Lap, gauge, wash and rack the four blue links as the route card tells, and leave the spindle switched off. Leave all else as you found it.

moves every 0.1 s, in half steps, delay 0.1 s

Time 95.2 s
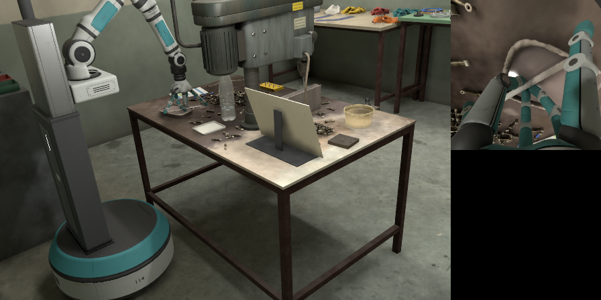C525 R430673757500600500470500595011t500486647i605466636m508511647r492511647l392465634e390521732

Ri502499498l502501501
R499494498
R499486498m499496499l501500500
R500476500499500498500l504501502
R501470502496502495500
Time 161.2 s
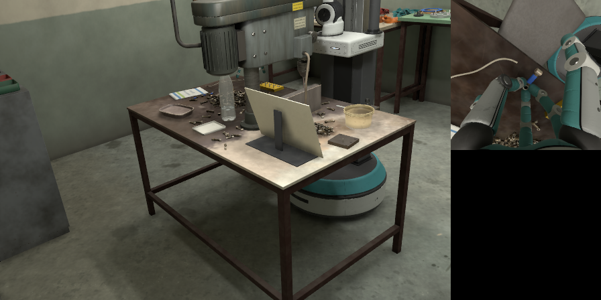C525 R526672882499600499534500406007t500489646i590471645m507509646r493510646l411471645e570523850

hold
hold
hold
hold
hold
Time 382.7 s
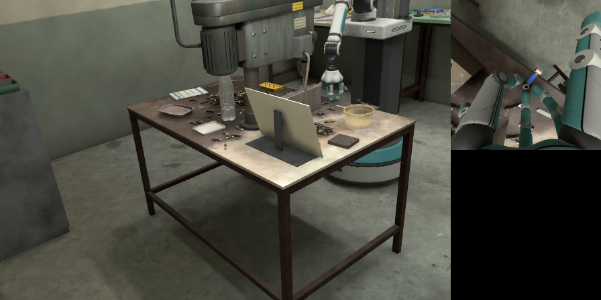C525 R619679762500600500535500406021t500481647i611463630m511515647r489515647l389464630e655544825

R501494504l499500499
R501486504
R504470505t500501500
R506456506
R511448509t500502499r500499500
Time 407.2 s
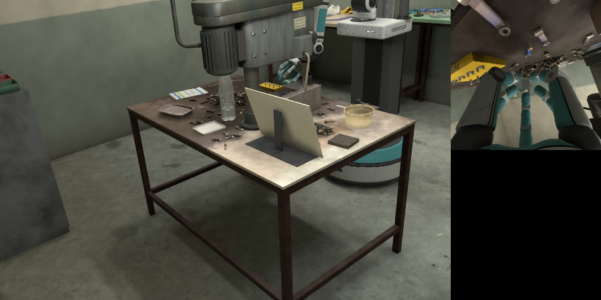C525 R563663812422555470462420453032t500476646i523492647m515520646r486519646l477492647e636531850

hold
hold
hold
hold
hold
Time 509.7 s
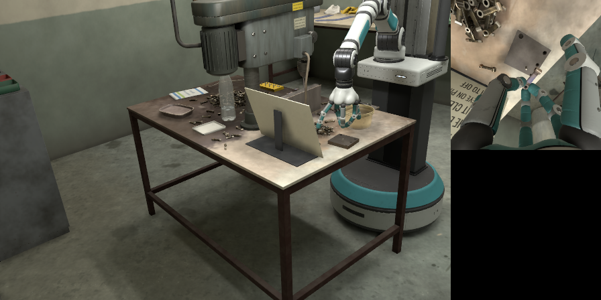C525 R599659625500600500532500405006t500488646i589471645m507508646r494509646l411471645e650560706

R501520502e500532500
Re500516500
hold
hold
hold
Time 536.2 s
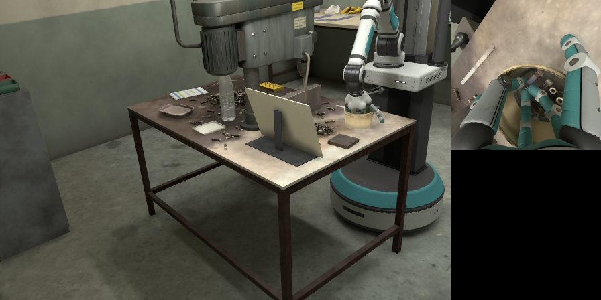C525 R632675680525589538425542449006t500489646i589471645m506509646r493509646l411471645e658550719

R505502502503510501500
R504502501503518503500
R504502499505518502500
R501502502503504501500
R498504505500488500500
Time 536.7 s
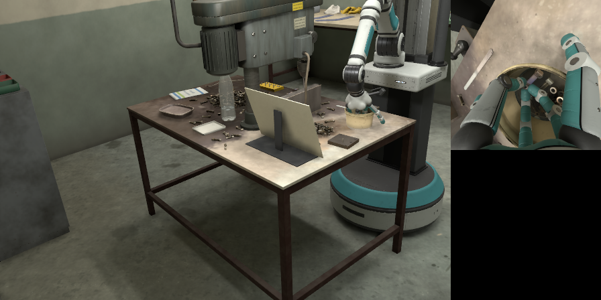C525 R633675680527589537420542457006t500489646i590471644m506509646r493509646l411471645e657550719

R498504505499480498500
R498502507499482498500
R502502506502496499500
R503502503503512501500
R504502501503520503500
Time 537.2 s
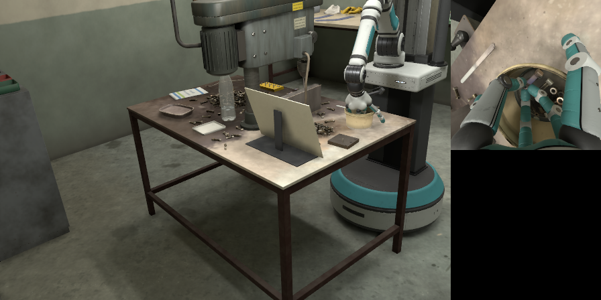C525 R632675680524589538425542448006t500489646i590471644m506509646r493509646l411471645e658550719

R502502499503518503500
R501502502503504501500
R497502503500488500500
R496502506499480498500
R498502507499482498500
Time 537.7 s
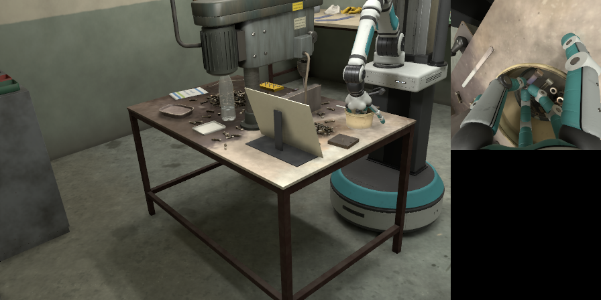C525 R632675680525589537423542452006t500489646i590471644m506509646r493509646l411471645e658550719

R501502504502496499500
R503502501503512501500
R504502501503520503500
R504502501503518503500
R501502502503504501500
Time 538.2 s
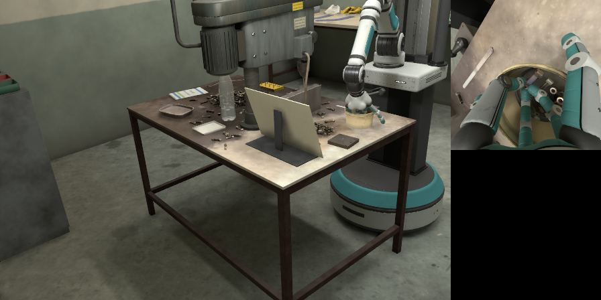C525 R632675680526589537422542454006t500489646i590471644m506509646r493509646l411471645e657550719

R498502505500488500500
R496502506499480498500
R498502507499482498500
R501502504500496500500
R503502501503512503500
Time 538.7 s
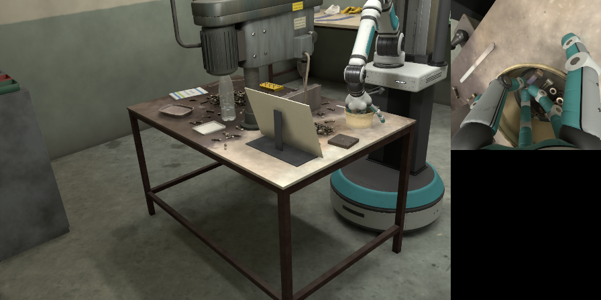C525 R632675680524589538426542448006t500489646i590471644m506509646r493509646l411471645e658550719

R504502501505520502500
R502502499503518503500
R499502503503504501500
R498502505499488498500
R498502505499482498500
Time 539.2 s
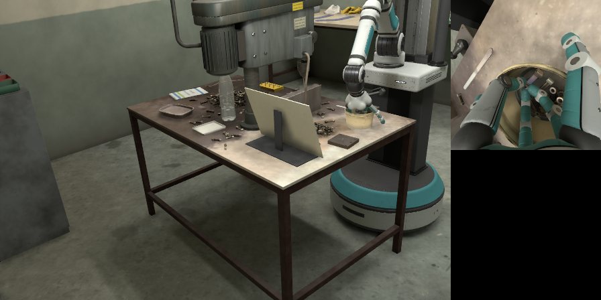C525 R632675680526589537421542455006t500489646i590470644m506509646r493509646l411471645e657550719

R498502507499482498500
R499502504500496500500
R503502501503512503500
R504502501503520503500
R504502501503518501500
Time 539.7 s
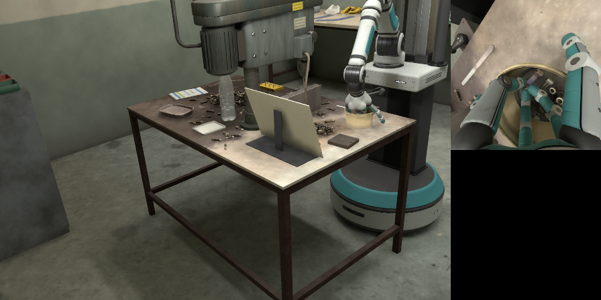C525 R632675680525589537422542453006t500489646i590471644m506509646r493509646l411471645e658550719

R501502502503504501500
R497502503500488500500
R496502506499480498500
R498502507499482498500
R501502504502496499500
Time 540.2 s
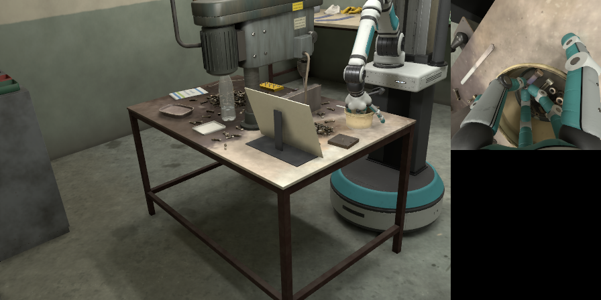C525 R632675680524589538425542449006t500489646i590471644m506509646r493509646l411471645e658550719

R503502501503512501500
R504502501503520503500
R503502501505518502500
R501502502503504501500
R498502505500488500500
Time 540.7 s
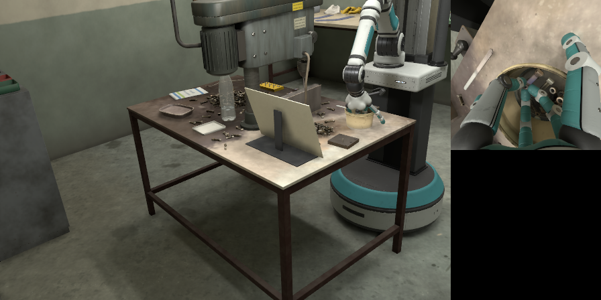C525 R632675680527589537420542457006t500489646i590470644m506509646r493509646l411471645e657550719

R496502506499480498500
R498502507499482498500
R501502504500496500500
R503502501503512501500
R504502501503520503500
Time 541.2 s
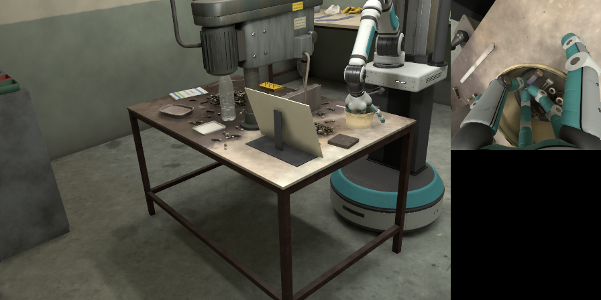C525 R632675680525589538425542449006t500489646i590471644m506509646r493509646l411471645e658550719

R504502501503518503500
R501502502503504501500
R497502503500488500500
R496502506499482498500
R498502507499482498500
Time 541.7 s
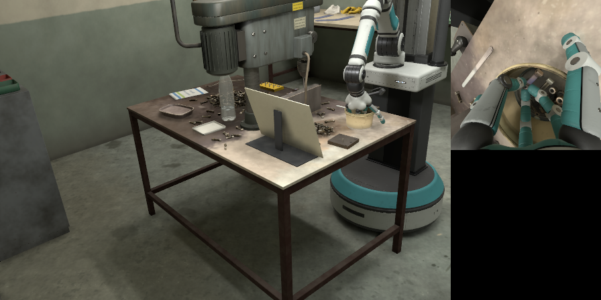C525 R632675680525589537423542452006t500489646i590471644m506509646r493509646l411471645e658550719

R499502504500496500500
R503502501503512501500
R504502501505520502500
R504502501505520502500
R503502501503512501500
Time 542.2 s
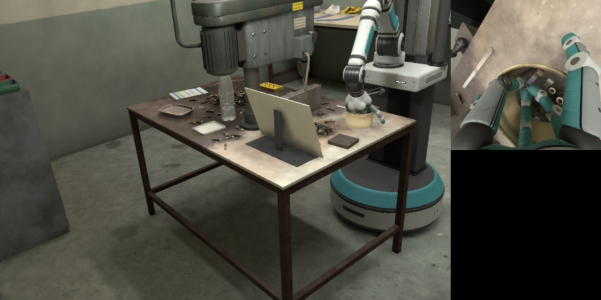C525 R632675680527589537421542456006t500489646i590471644m506509646r493509646l411471645e657550719

hold
R499502503
R499502503503502501500
hold
hold
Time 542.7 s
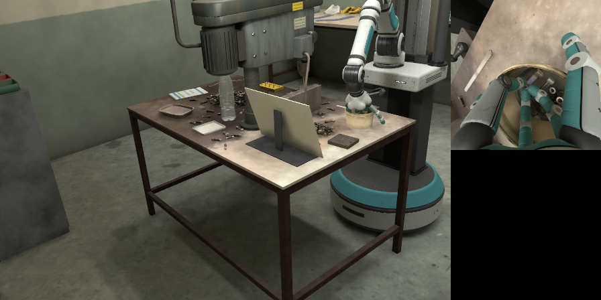C525 R633675679527589536419542459006t500489646i590470644m506509646r493509646l411471645e657550719

hold
hold
R498502505500492500500
R496502506499484498500
R498502507499480498500
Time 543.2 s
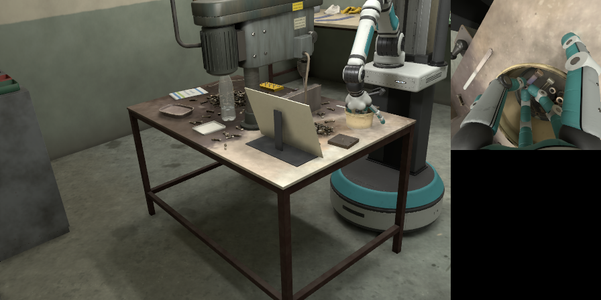C525 R632675680526589537421542455006t500489646i590470644m506509646r493509646l411471645e657550719

R498502507499482498500
R501502504500496500500
R503502501503512501500
R504502501503518503500
R502502499503518503500
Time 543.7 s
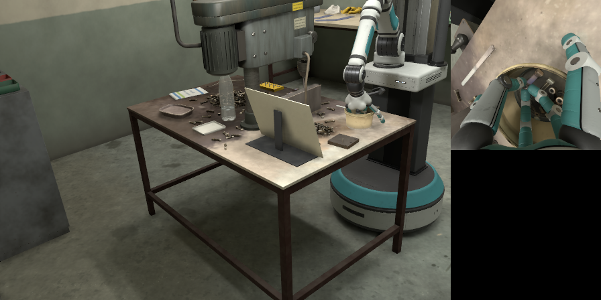C525 R632675680526589537423542453006t500489646i590471644m506509646r493509646l411471645e657550719

R501502502503504501500
R498502505500488500500
R498502505499482498500
R498502507499482498500
R499502504502496499500
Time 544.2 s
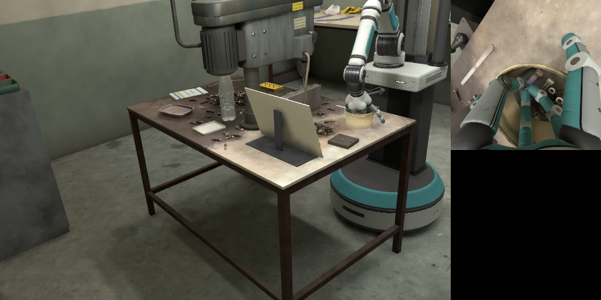C525 R632675680525589538424542451006t500489646i590471644m506509646r493509646l411471645e658550719

R503502501503512501500
R504502501503518503500
R503502501503518503500
R501502502503504501500
R498502505499490498500
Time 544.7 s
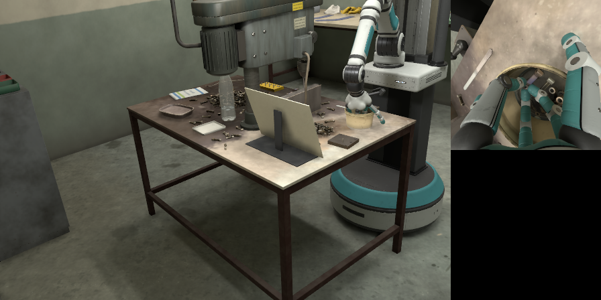C525 R632675680527589536420542457006t500489646i590470644m506509646r493509646l411471645e657550719

R498500507494492496500
R499494509490498495500
R496484506491500499500
R496474501494500506500
R496464495492500513500
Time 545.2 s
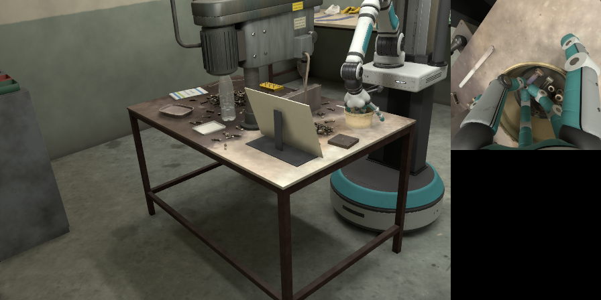C525 R632674680527591532423541451006t500489646i589471645m506509646r493509646l411471645e658548722

R497454491484500520500
R492446488472500524500
R487444487463500527500
R488454489464500525500
R493468492472500518500
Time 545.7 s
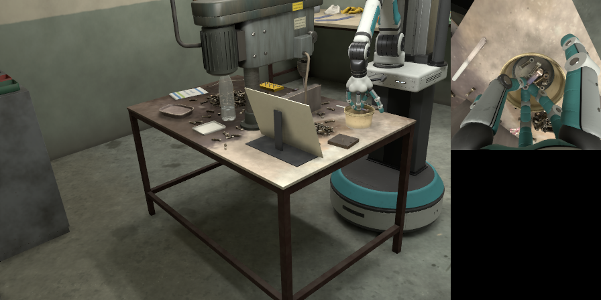C525 R629661676506599509417510445006t500489646i589471645m506509646r493509646l411471645e668537735

R497484497486500509500
R498494501495500504500
hold
hold
hold
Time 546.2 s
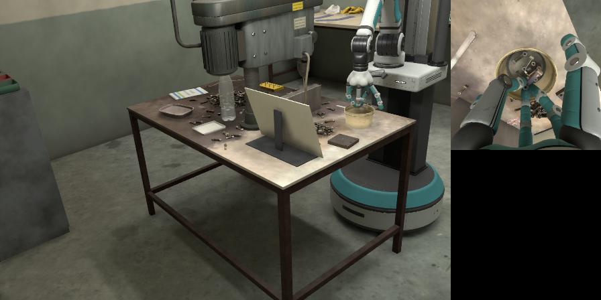C525 R628658675500600500417500444006t500489646i589471645m506509646r493509646l411471645e673533743

hold
R501500502
hold
R501500502
hold
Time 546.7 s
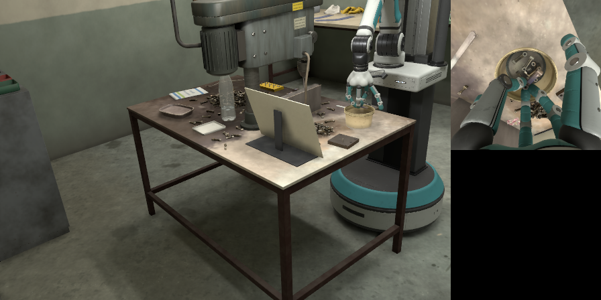C525 R628658675500600500417500444006t500489646i589471645m506509646r493509646l411471645e673533742

hold
hold
hold
hold
hold
